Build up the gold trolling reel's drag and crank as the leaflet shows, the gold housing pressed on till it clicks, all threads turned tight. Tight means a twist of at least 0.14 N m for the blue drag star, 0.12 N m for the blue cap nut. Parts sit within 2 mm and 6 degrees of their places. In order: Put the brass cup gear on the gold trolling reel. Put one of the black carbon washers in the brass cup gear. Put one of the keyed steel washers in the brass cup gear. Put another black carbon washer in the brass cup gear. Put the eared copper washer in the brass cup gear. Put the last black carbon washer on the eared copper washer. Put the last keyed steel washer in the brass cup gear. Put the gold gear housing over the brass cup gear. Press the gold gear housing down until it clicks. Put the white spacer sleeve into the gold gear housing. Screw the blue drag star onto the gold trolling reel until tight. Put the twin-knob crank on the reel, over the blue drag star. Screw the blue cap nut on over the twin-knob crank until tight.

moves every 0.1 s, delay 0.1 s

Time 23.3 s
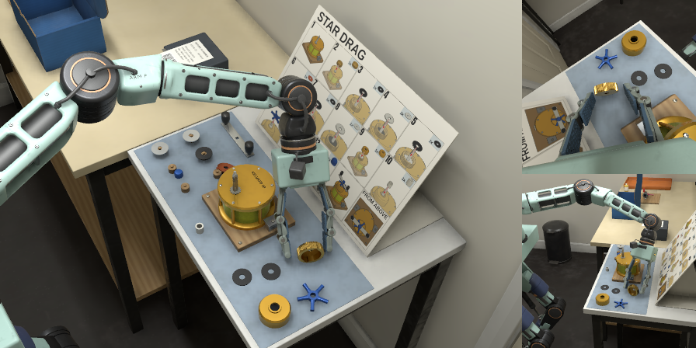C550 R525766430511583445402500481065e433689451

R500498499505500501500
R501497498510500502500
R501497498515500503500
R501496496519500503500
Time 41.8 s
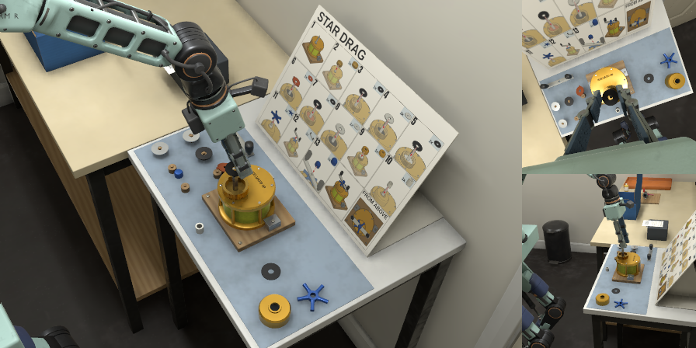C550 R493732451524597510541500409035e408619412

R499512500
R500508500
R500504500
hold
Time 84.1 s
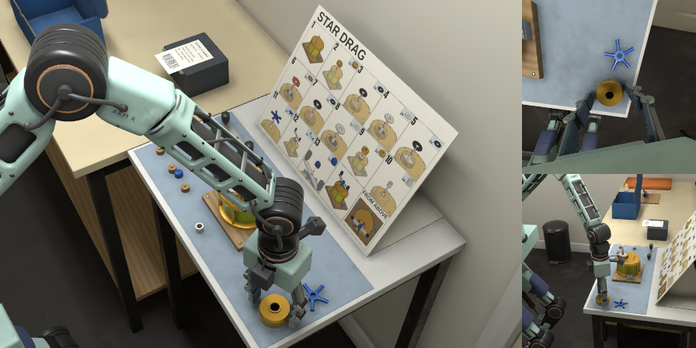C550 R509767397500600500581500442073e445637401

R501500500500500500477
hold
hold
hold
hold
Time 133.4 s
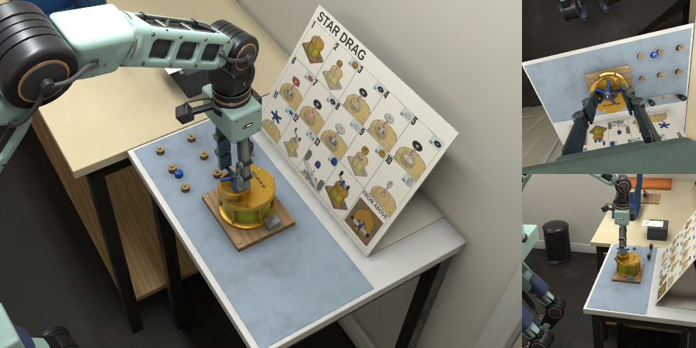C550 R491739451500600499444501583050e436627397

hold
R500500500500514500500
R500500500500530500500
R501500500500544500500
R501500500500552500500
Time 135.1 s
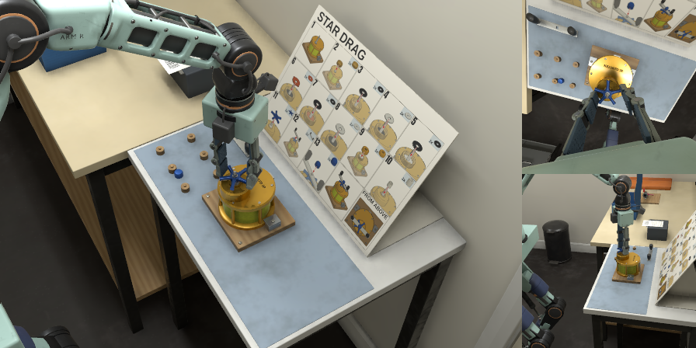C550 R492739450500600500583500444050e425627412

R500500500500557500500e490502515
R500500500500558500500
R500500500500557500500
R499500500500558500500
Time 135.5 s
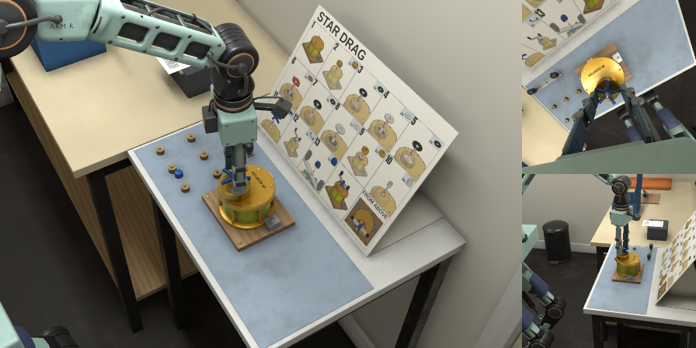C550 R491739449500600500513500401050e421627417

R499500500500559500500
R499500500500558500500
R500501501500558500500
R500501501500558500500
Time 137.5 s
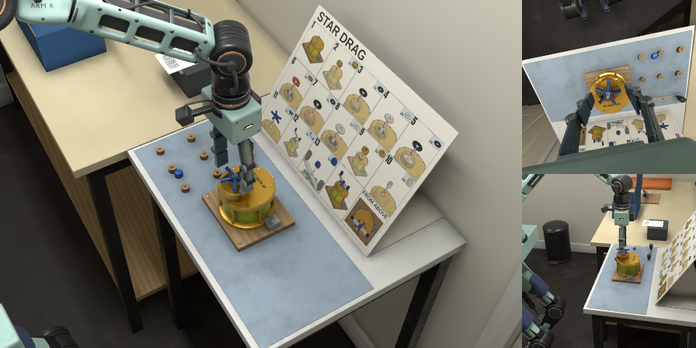C550 R491739451500600499442501582076e409637437

hold
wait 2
R500495500
R499489502500498500500
R500485509500494500500
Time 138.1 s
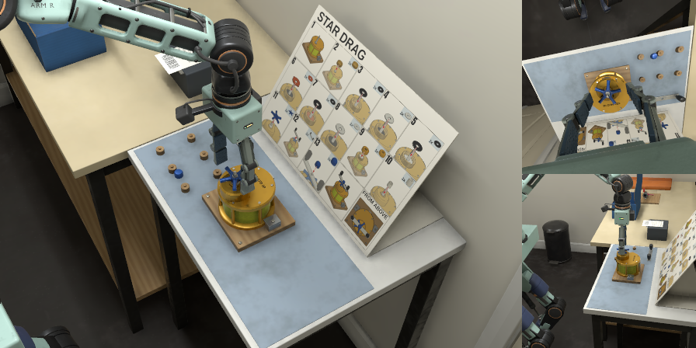C550 R491738451500600499442501582076e409637437

R501486519500488500500
R501498532500479501500
R501511542500471500460
R501520548500464500460
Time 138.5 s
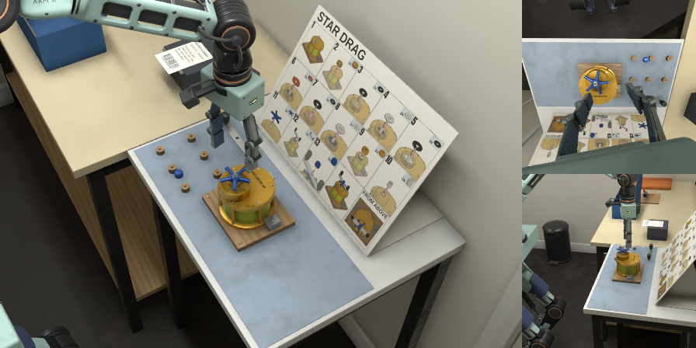C550 R491734461500600499424500565076e410637437

R501524549500460500460
R501528548501457500465
R501530546501457499500
R501530546501458499500
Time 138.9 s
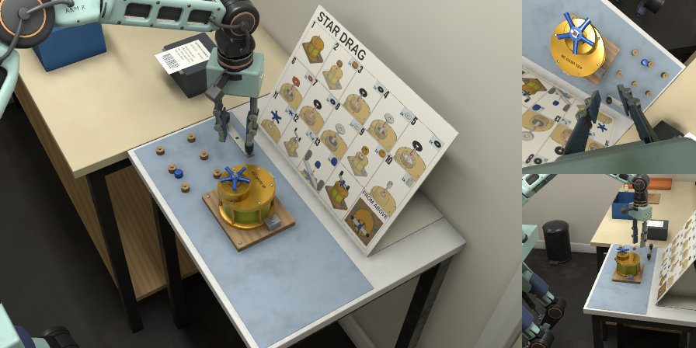C550 R491745482500600498400500510034e416648443

R501532545501460500500
R501532539501468500500
R501529529501477500500
R500522518501485500500
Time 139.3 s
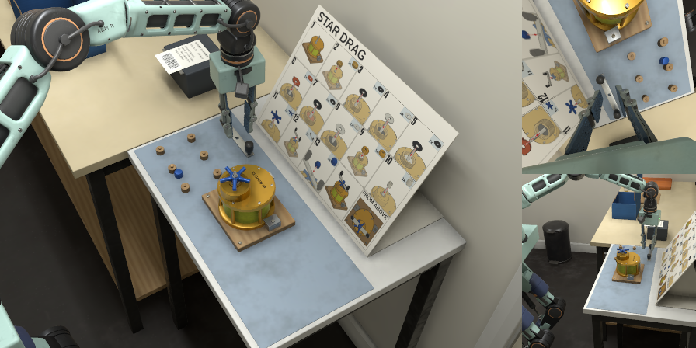C550 R492759500500600498409499458032e424663448

R501514508501493500500
R500506503
R500502501501500499500
R500500500
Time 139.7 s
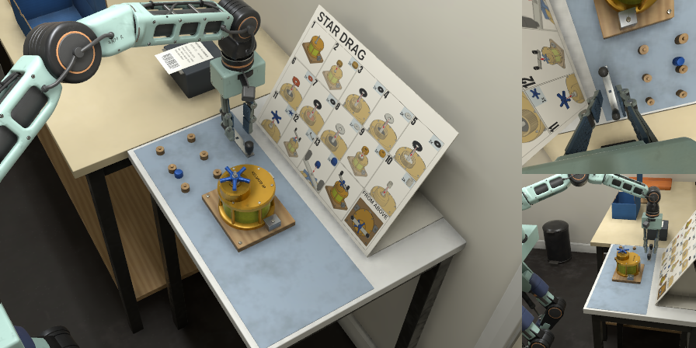C550 R492764503500600499414499449032e427670450

hold
hold
R499500501
R497500502
hold
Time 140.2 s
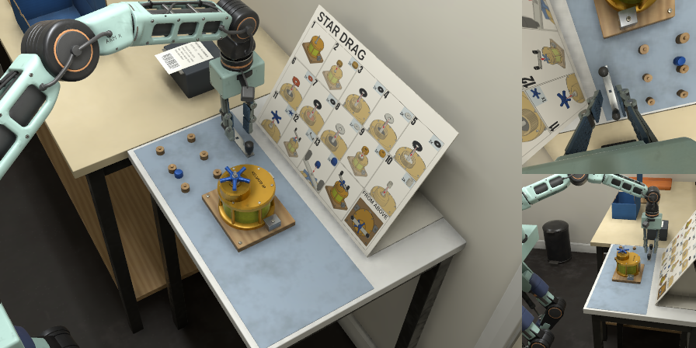C550 R492764503501600499414500449032e426669450

hold
hold
R500505500
R500510500e499507504
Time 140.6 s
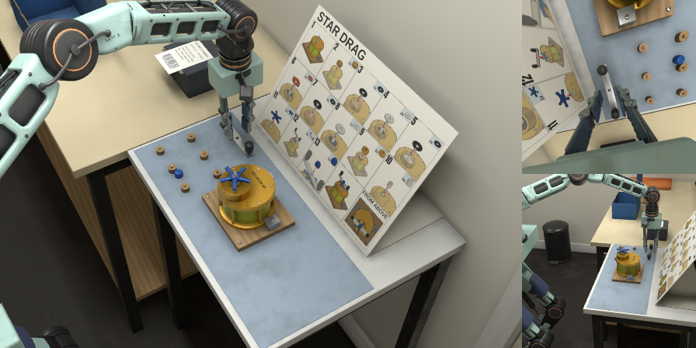C550 R491764504501600499414500449032e426669450

R500513500
R499511501
hold
R500502500
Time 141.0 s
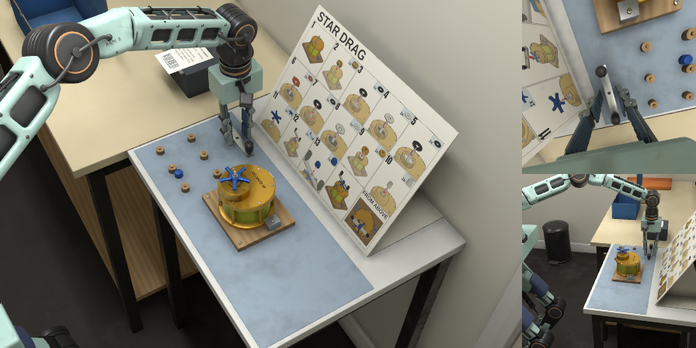C550 R491769504501600499414500449032e425671451

hold
R500500500500500500480
hold
hold
hold
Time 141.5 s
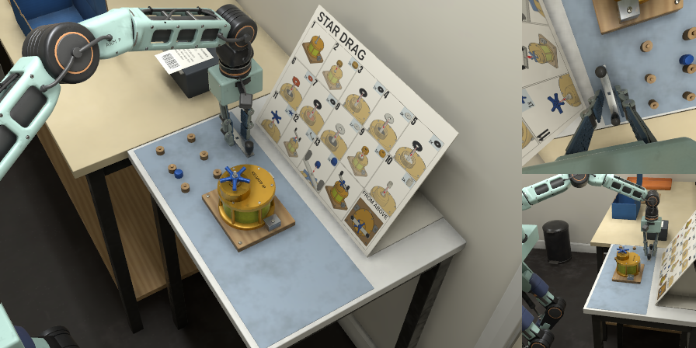C550 R491769504501600499414500449022e425672451

hold
hold
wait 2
R500495500
R500487500
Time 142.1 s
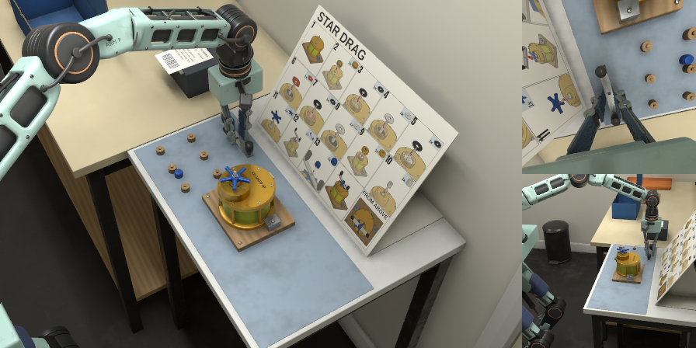C550 R491769504501600499414500449017e425672451

R500474496
R500464490
R501458479
R501457468
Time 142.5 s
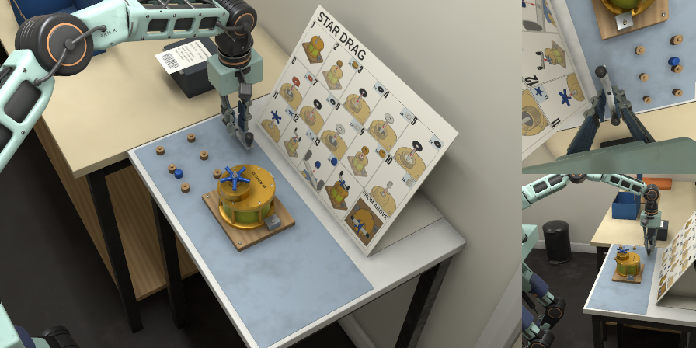C550 R491759502501600499414501449017e424665450

R501460459
R500466454
R500470450
R500472448
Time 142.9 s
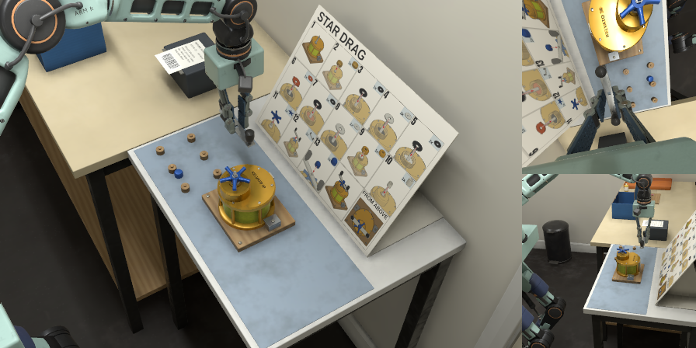C550 R491742486501600500414501449017e419646441

R501476447
R501480448499500501500
R501485451
R501492459e495486484
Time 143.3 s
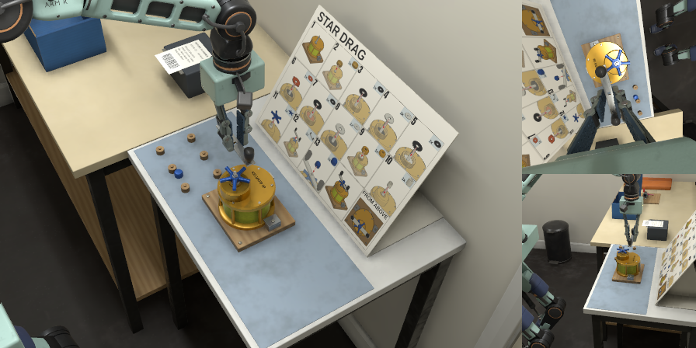C550 R491732463501600500414501449017e415632429

R501501473
R500506487
R501505495
hold
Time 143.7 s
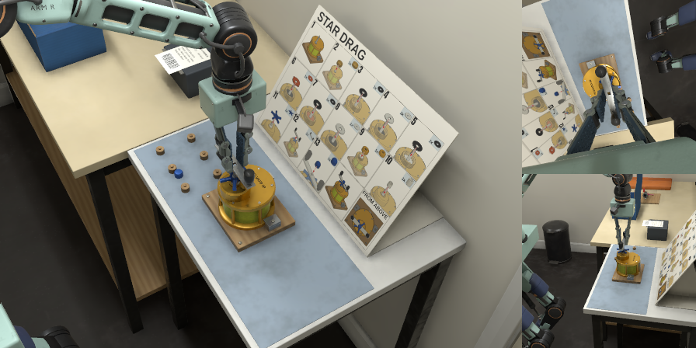C550 R491731450500600500414500449017e414628424

R500500500
hold
R500501500
R500504500
R499507501
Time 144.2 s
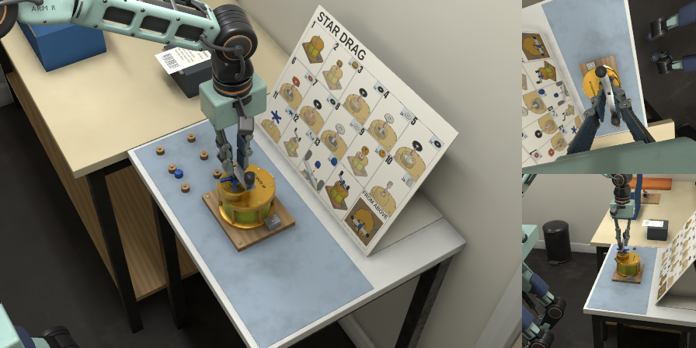C550 R491732450500600499414500449017e414628424

R499508501
R500508500
hold
R500502500
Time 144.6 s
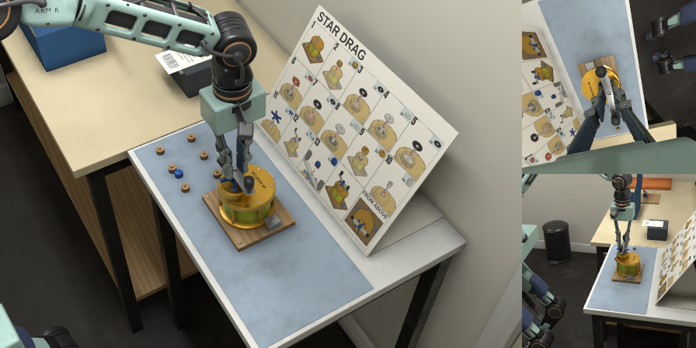C550 R491735450500600499414500449017e414629425

hold
hold
R500501500
R500503500
R500504500
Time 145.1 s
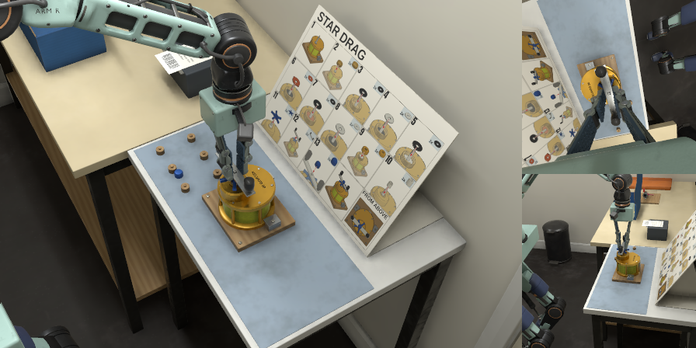C550 R491736450500600499414500449017e415629425

R500504500
hold
hold
R500501500500500500512
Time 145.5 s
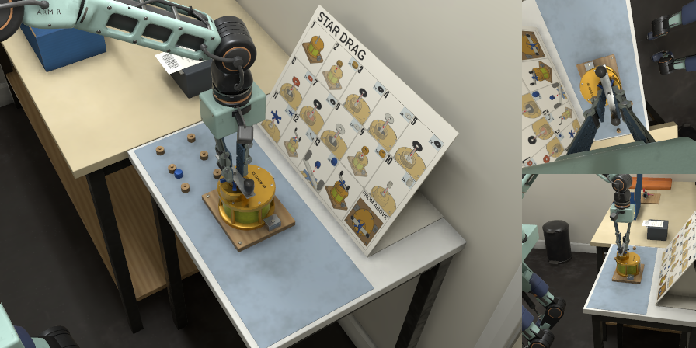C550 R491737450500600499414500449017e415630425

hold
hold
hold
hold
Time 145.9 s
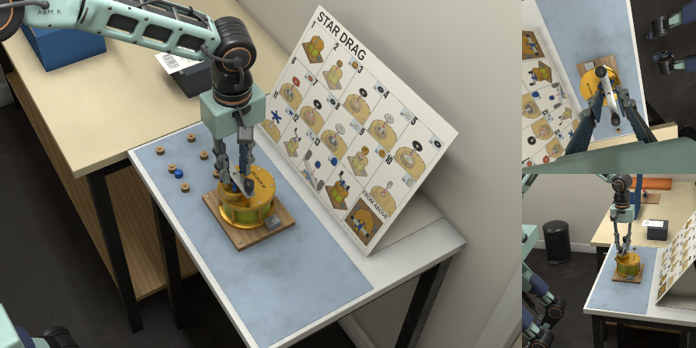C550 R491737450500600499414500449030e415630425

hold
R500494500500498500500
R499487501500494500500
R495478505500484500500
R489475510500471500500
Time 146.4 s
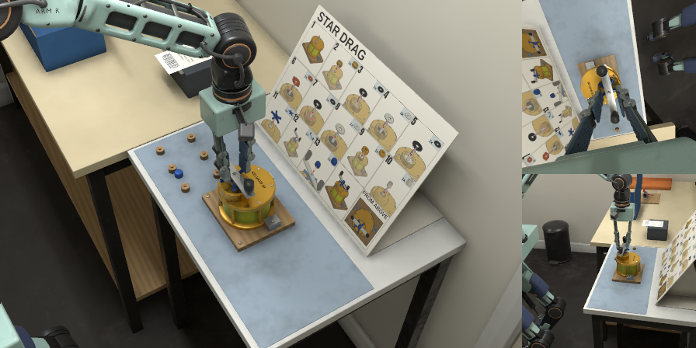C550 R491734450500600499416500446030e414629424

R482480516500461500500
R477489520500457500500
R476496522500454500500
R477501521500453500500
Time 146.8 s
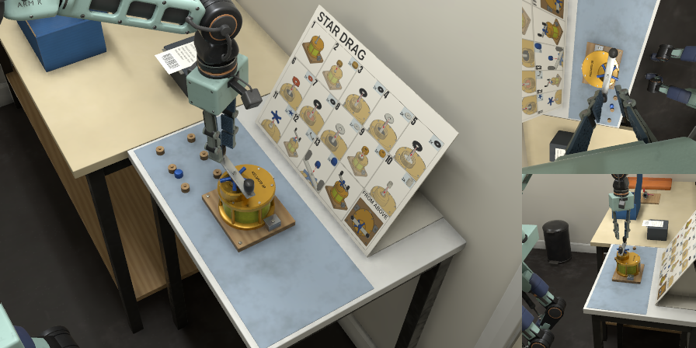C550 R484726457501600500455500411030e410624419

R479504519500454500500
R480506519500453501503
R480509517500453501500
R482512516500454500500
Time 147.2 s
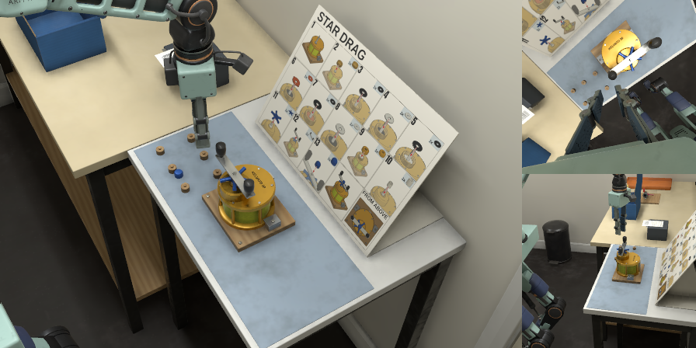C550 R475727465501600500524500403030e409623417

R483514515500454500500e500502503
R485516514500453500500
R486519512500454500500
R488522510500453500500
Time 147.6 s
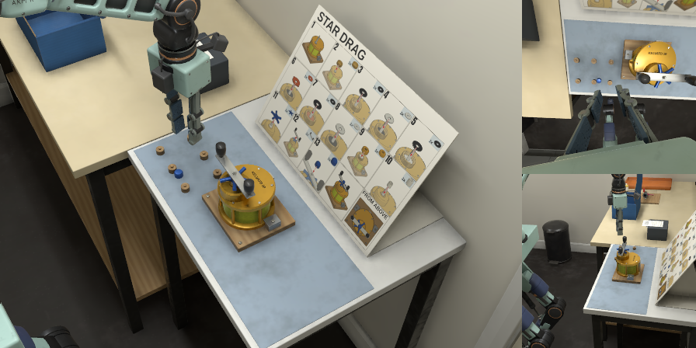C550 R467733472500600500581500441033e410623418

R490525509500454500500
R492527508500453500500
R493530506500453501500
R494532505501454501500
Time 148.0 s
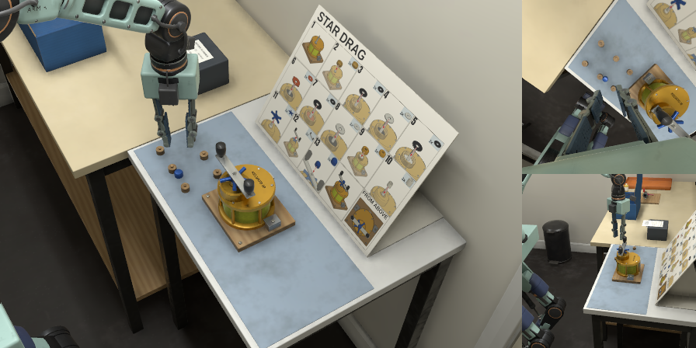C550 R463744476500600499600500506033e414626420

R496533503501459500500
R497531502500465500500
R498524501500475500500
R500516501501485500500
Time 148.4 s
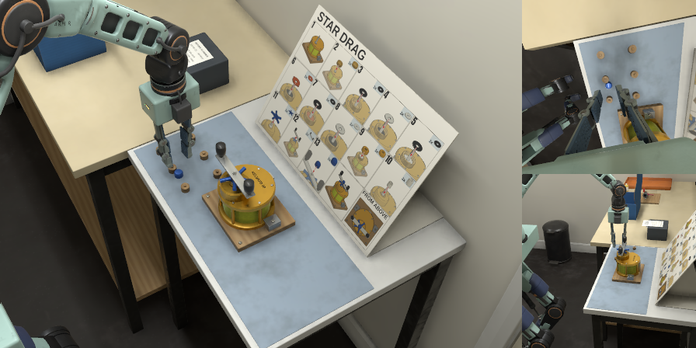C550 R461758477499600499577501563033e422632423

R499508500501492500500
hold
R500500499
hold
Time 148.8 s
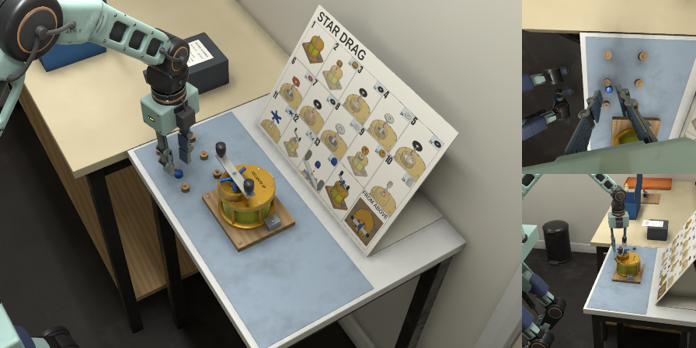C550 R460762478499600500567501574033e424634424

hold
hold
R500503500
R500506500
R500510500
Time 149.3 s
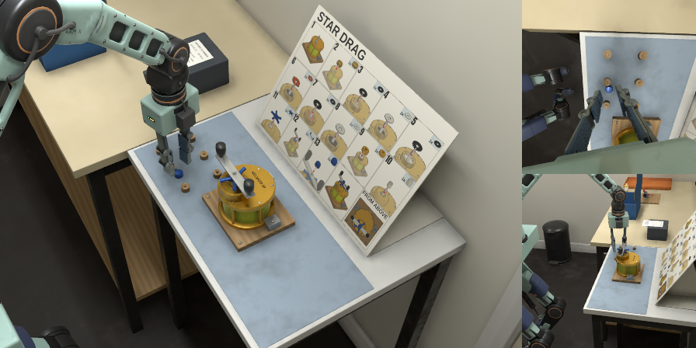C550 R461763478499600500568500574033e424634424

R500513500
R500512500
R500508500
hold
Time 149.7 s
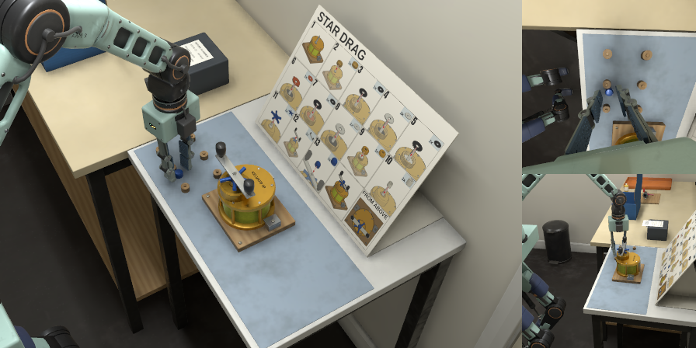C550 R461768478499600500568501574033e426636425

R500501500
R500500500500500500467
hold
hold
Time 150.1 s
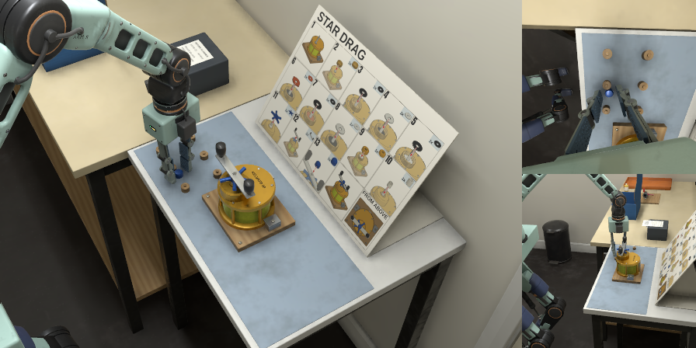C550 R461768478499600500568501574032e426636426

hold
hold
hold
hold
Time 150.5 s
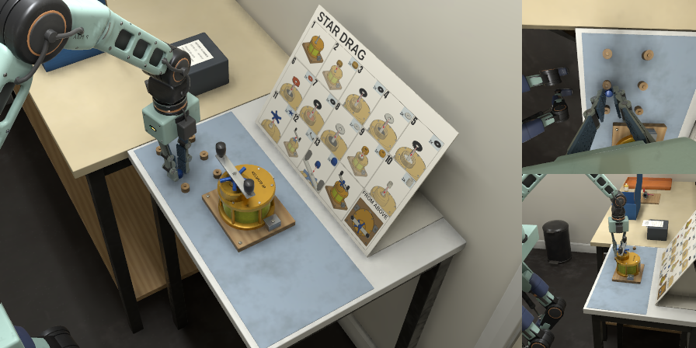C550 R461768478499600500568501574018e426636426

hold
R500494500
R500486500500499500500
R500473500500493500500e491487491
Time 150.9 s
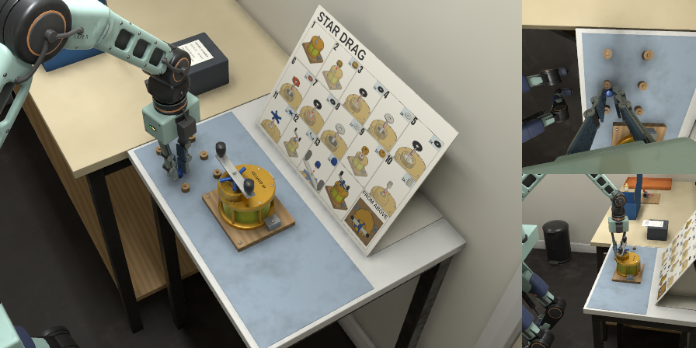C550 R461768478499600500568501574017e426636425

R502461499500486500500
R504450496500479500500
R508445492499472500500
R514444488499467500500
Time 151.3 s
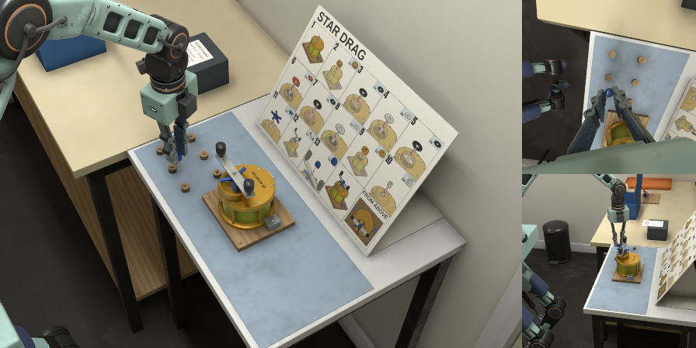C550 R461752477500600500552500585017e422629418

R520447483500463500500
R527456475500462501500
R534465469499462501500
R540480465499464500500
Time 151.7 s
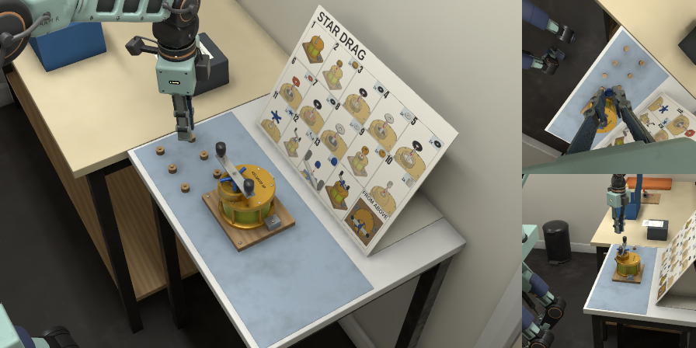C550 R470729469500600500501500600017e421622406

R542493464500467500500
R538506466500472500500
R530515474500480500500
R517517485500487499500
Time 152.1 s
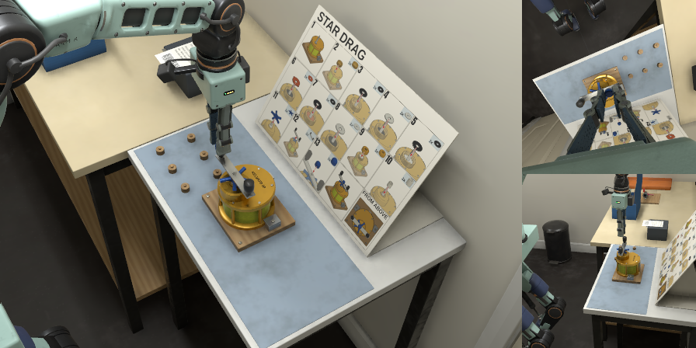C550 R486725454499600499455500589017e428623398

R507515494500493499500
R501508499
hold
R500500500
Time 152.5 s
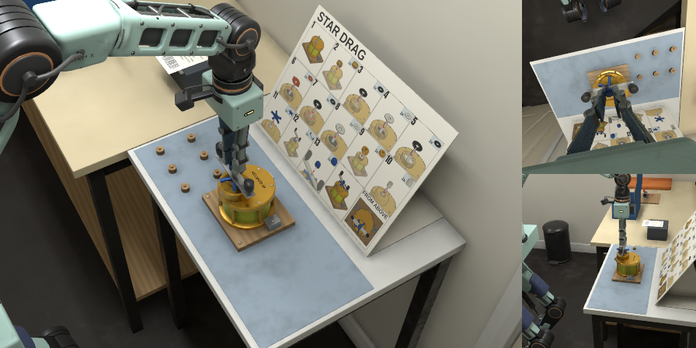C550 R491731450500600499444500583017e432625397

hold
hold
R500503500
R500507500
R500509500
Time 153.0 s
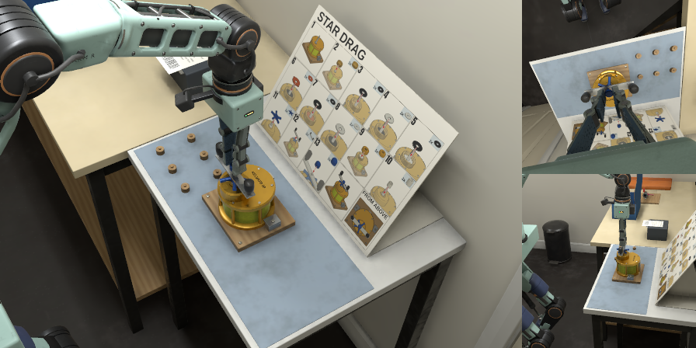C550 R491732450500600499444501583017e432625397

R500508500
hold
hold
R499501500500514500500
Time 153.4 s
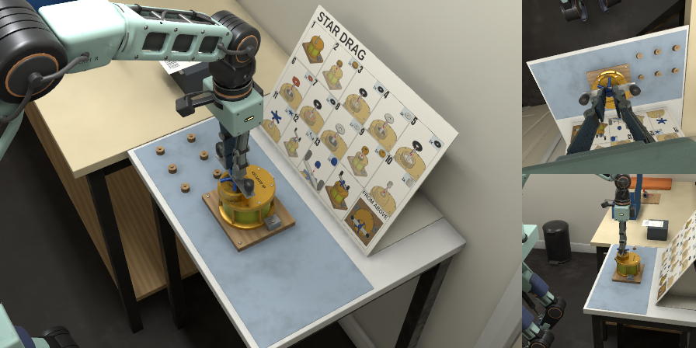C550 R491734450500600499444501583017e433626397

R499501500500529500500
R500501500500542500500e493499511
R500501500500551501500
R500501500500554500500
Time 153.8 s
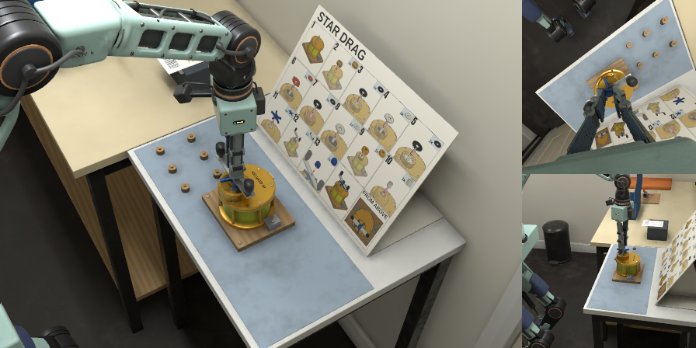C550 R491734450500600499488500599017e431625400

R500501500500556500500
R500501500500555500500
R500501501500555500500
R500501501500556500500
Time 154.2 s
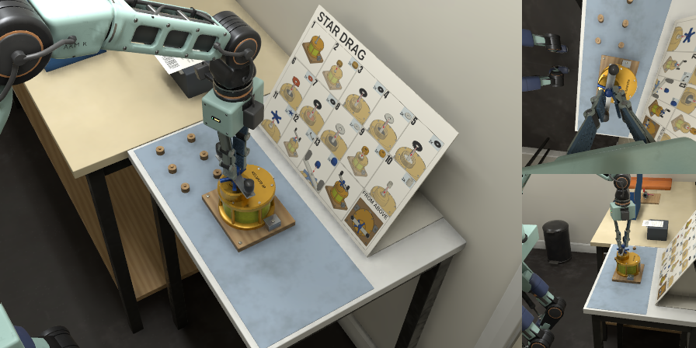C550 R491734450500600500564500577017e428625404

R500501501500557500500
R500501501500556500500
R500501501500555500500
R501501501500554500500
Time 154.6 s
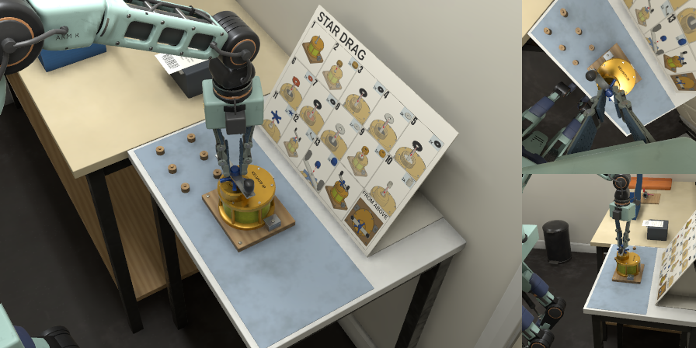C550 R491734450500600500600500503017e425625408

R501501501500556500500e492502513
R501501500500555500500
R501501500500556500500
R501501500500555500500
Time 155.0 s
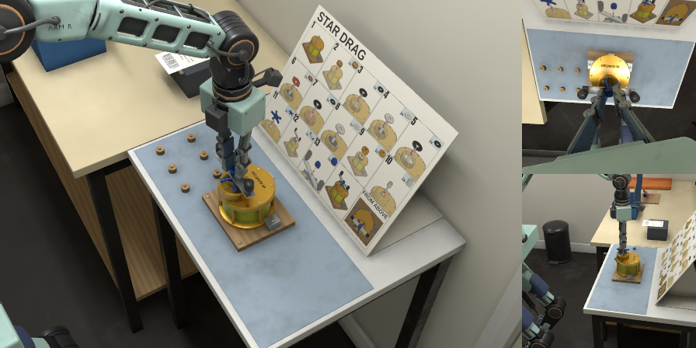C550 R491734450500600500569500428017e422625412

R501501500500555500500
R501500500500556500500
R501500500500556500500
R501500500500555500500e491505515
